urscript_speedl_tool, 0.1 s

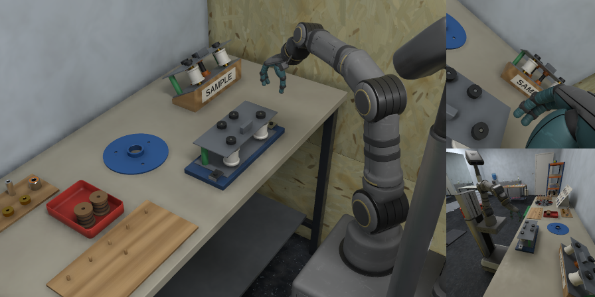R 128 791 1323, 0 100 0, -63 0 77, 49, tips 13 8 104, 20 70 106, 5 70 105. Base. Camera 1012, -1 61 79, 100 2 0

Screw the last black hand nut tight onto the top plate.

halt
